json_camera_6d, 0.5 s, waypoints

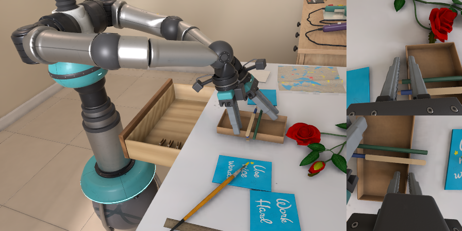R 188 34 787, 31 83 47, -38 56 -74, 18. L 310 -6 829, 72 68 14, -38 55 -74, 18. Camera 642, -12 -82 -55
{"right": {"position": [0.188, 0.034, 0.787], "rotation": [0.869, -0.052, -0.492, -0.383, 0.558, -0.736], "gripper": 0.018}, "left": {"position": [0.310, -0.006, 0.829], "rotation": [0.580, -0.482, -0.657, -0.382, 0.552, -0.742], "gripper": 0.018}}

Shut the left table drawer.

{"right": {"position": [0.123, 0.010, 0.747], "rotation": [0.872, -0.040, -0.489, -0.385, 0.562, -0.732], "gripper": 0.058}, "left": {"position": [0.246, -0.045, 0.827], "rotation": [0.641, -0.416, -0.645, -0.382, 0.555, -0.739], "gripper": 0.018}}
